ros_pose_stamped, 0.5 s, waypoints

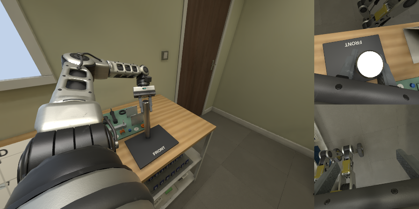R 308 -348 1078, 0 0 -100, 0 -100 0, 110. L 305 473 1003, -25 -59 -77, -92 39 0, 34. Base. Head 55 30. Camera 92 75 1294, 50 71 -50, 82 -57 0
right_pose: {position: {x: 0.3077, y: -0.3480, z: 1.0782}, orientation: {x: 1.000, y: 0.000, z: 0.000, w: 0.001}}
right_gripper: {position: 0.1100}
left_pose: {position: {x: 0.3052, y: 0.4733, z: 1.0030}, orientation: {x: 0.521, y: -0.782, z: 0.190, w: 0.285}}
left_gripper: {position: 0.0344}
base: {forward: 0.0000, left: 0.0000, turn_left: 0.000}
head: {pan: 0.960, tilt: 0.522}

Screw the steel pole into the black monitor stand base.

right_pose: {position: {x: 0.3073, y: -0.3494, z: 1.0781}, orientation: {x: 1.000, y: 0.000, z: 0.000, w: 0.000}}
left_pose: {position: {x: 0.2997, y: 0.4754, z: 1.0029}, orientation: {x: 0.325, y: -0.882, z: 0.118, w: 0.321}}
left_gripper: {position: 0.0283}
base: {forward: 0.0001, left: 0.0000, turn_left: 0.000}
